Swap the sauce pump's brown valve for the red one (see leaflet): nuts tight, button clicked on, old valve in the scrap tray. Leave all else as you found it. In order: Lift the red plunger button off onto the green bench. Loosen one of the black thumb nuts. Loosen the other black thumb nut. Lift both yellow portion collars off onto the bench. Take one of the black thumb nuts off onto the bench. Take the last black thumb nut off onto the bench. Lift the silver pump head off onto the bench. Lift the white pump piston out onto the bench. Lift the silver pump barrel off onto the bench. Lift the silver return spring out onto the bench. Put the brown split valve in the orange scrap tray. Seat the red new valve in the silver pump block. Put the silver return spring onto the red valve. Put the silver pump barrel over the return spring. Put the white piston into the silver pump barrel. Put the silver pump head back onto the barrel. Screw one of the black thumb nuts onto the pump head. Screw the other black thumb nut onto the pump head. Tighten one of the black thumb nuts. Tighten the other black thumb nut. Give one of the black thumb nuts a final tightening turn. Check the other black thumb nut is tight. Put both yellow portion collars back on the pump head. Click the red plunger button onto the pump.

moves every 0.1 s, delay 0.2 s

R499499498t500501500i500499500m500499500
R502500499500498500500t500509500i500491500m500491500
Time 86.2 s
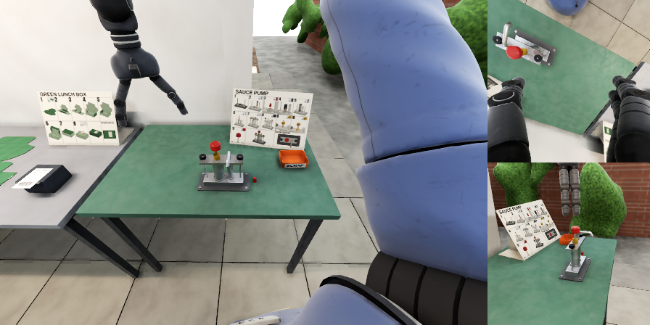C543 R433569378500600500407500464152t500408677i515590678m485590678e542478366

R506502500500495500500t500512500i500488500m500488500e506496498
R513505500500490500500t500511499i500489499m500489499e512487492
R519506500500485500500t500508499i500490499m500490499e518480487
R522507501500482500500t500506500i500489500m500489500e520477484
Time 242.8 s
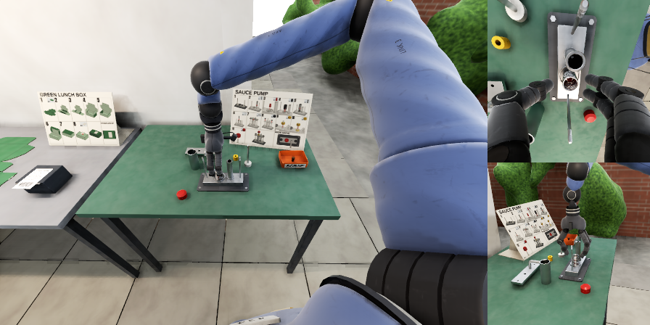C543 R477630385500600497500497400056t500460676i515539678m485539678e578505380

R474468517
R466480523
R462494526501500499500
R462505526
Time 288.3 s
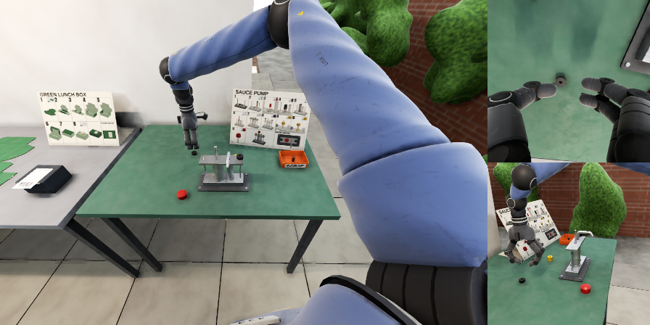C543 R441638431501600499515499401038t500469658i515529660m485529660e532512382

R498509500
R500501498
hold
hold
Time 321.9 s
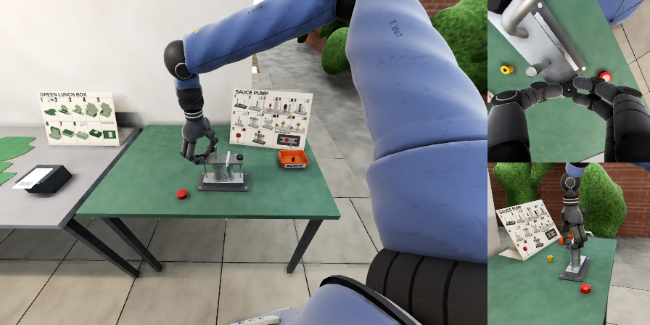C543 R463620384500600500428500431015t500479658i515516660m485517661e566497379

hold
hold
R500499499500500500500
hold
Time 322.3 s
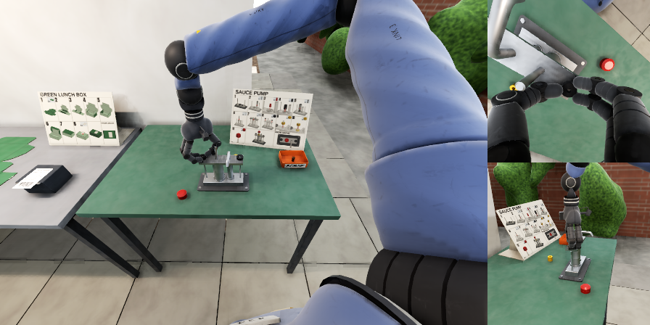C543 R463620384499600500413499450015t500479658i515516660m485517661e567498379

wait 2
Rt500507497i500493496m500492496
Rt500501499i500499499m500498499
Rt500499500i500501500m500501500
Rt500497500i500503500m500503500
Rt500496500i500504500m500504500
Rt500494501i500508500m500508500
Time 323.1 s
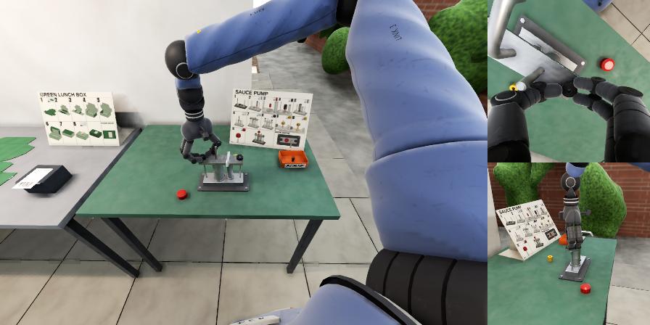C543 R463620384499600500413499450018t500478658i515517661m485518661e567498379

Rt500492500i500512499m500511499
Rt500495500i500509499m500508499
Ri500505500
Rm500501500
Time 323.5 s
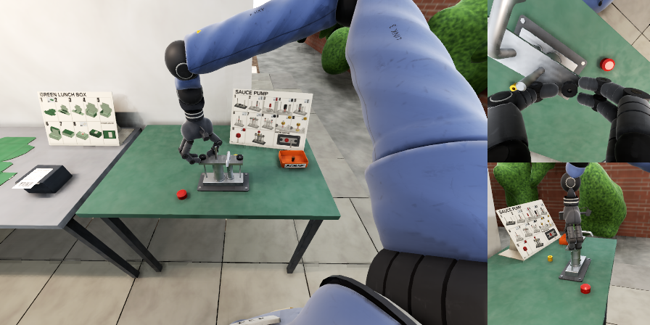C543 R463620384499600500413499450035t500470658i515527660m485527660e567498379

hold
hold
R499499499500493499500
R500499499500474499500
R500499499500459500500e498492496
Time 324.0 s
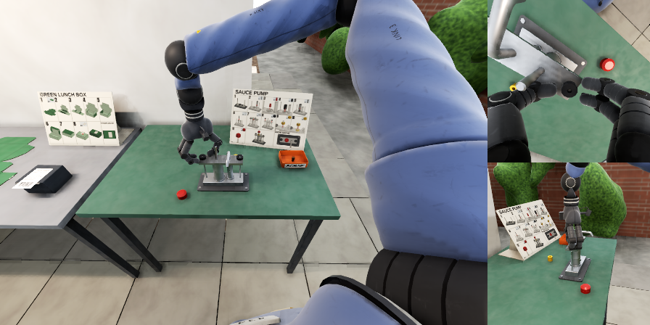C543 R463620384499600500414499449038t500469658i515530660m485530660e567498379

R499498499500454501500
R499498499501453500500e496490495
R499499499501453500500
R498498499500452500500e495489495
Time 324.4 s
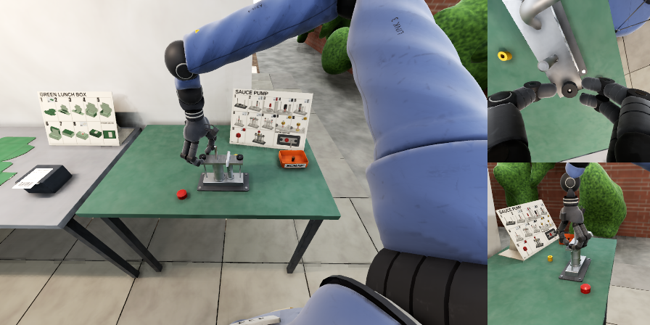C543 R463620384500600500459500409038t500469658i515530660m485530660e565495377

R499498499500453500500
R499499499500454500500e496490495
R499499498500453500500
R499498498500461500500
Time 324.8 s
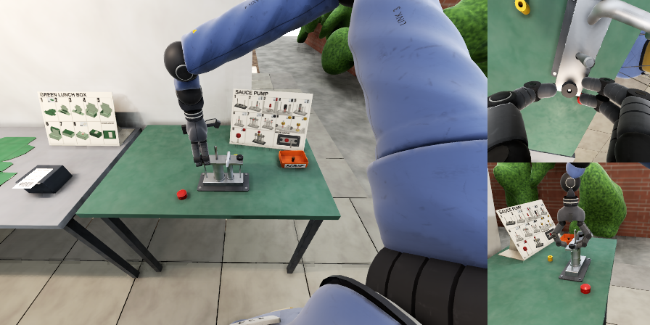C543 R463620384500600500532500405038t500469658i515530660m485530660e563490375

R499498499500479501500
hold
hold
hold
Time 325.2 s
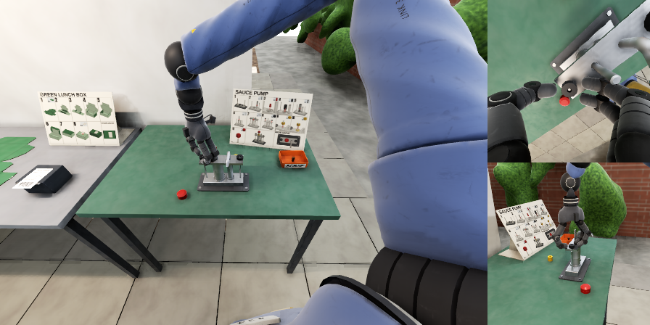C543 R463620384499600500571500429038t500469658i515530660m485530660e562486373

R499499498t500507501i500493500m500493500
Rt500513501i500488500m500488500
Ri500488500m500488500
Rt500508500i500495500m500495500
Rt500496499
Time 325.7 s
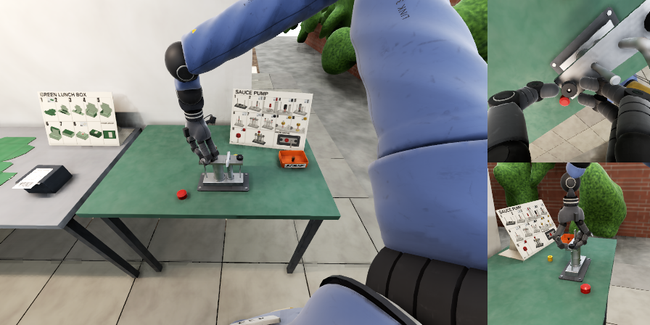C543 R463620384499600500570500429026t500475659i515524660m485524660e562486373

Rt500502496i500495497m500494497
Rt500511491i500488493m500487493
Rt500520487i500483490m500483490
hold
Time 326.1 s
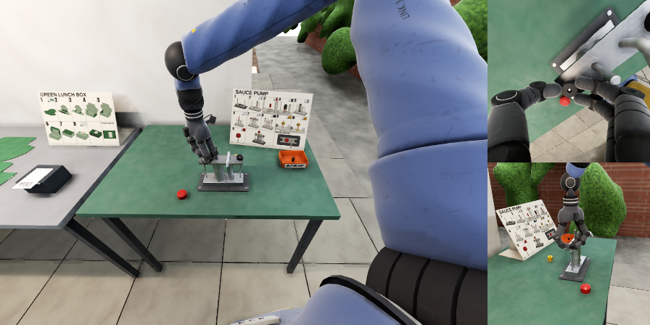C543 R463620384499600500570500429020t500477659i515518660m485519660e562486373

Rt500521488i500482491m500480490
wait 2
Rt500520488
R499499499501507500500t500518489i500483491m500482490e499501500
R500499499501526500500t500518490i500484491
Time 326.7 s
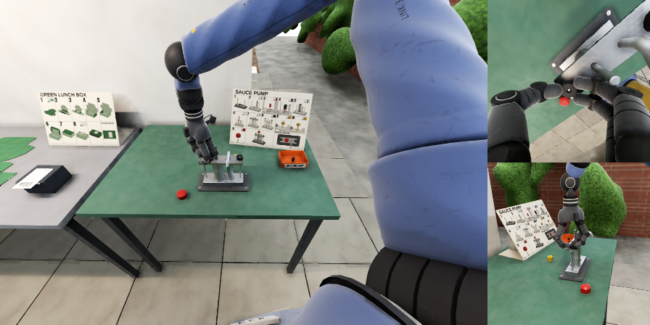C543 R463620384500600500570500429017t500478658i515517660m485518660e562486373

R500499499501541500500t500517491i500484492m500483491e505512507
R500499499500547500500i500485492
R500499499501547500500t500516491e505513507
R500499500501547500500i500486492
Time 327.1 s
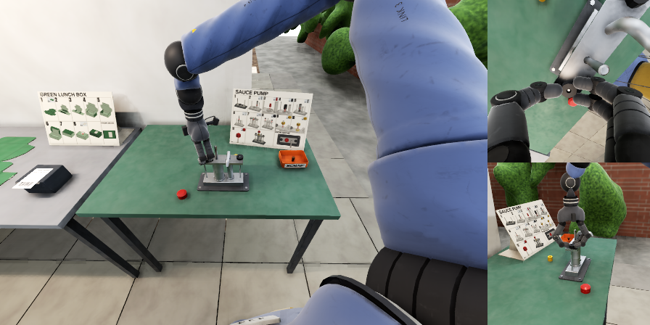C543 R463620384500600500541500409017t500478658i515516660m485518660e562488374

R500499500501548500500t500515492m500484491e506514507
R500499500500548500500
R500499500500548500500e504513506
R500499499501548500500i500487492
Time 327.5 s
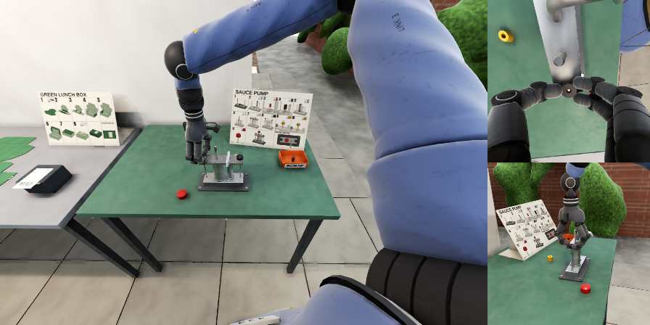C543 R463620384500600500469500405017t500478658i515516660m485519661e565494377

R500499499501540499500t500513493
R500499500500522499500i500488493
hold
R500499500501501500500
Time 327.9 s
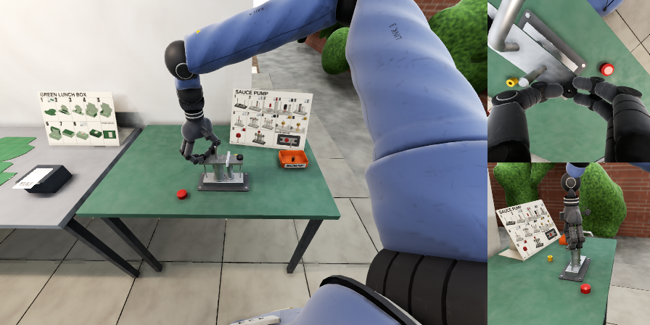C543 R463620384500600500416500446015t500479658i515515660m485519661e566499379

hold
hold
R500499499500500500500
hold
